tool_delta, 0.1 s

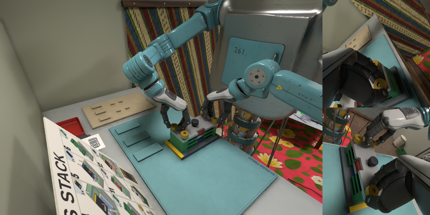R 42 345 454, 0 100 0, 98 0 -20, 19, tips 15 31 124, 24 65 125, 7 64 124. L 191 345 493, 0 100 -1, 72 0 -70, 21, tips 15 -29 124, 24 -64 125, 6 -65 125. Base. Camera 443, 0 52 86, 100 0 0

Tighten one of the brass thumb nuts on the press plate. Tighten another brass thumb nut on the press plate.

R502501500500500560484t503525490i498489497m499490496 L499499500500500559482t502477492i499509497m500511496 B500500500
